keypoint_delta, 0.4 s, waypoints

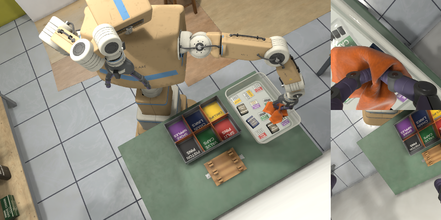R -243 822 432, -1 100 -9, 99 0 -10, 126, tips 0 -74 146, 0 74 147. L 442 1390 537, 0 100 0, 96 0 -30, 1, tips 0 -2 143, 0 -20 144. Base. Camera 1440, -12 92 37, 99 13 0

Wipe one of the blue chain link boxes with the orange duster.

R500500500 L474500511496501502505501499t500476483i500539479 B500500500
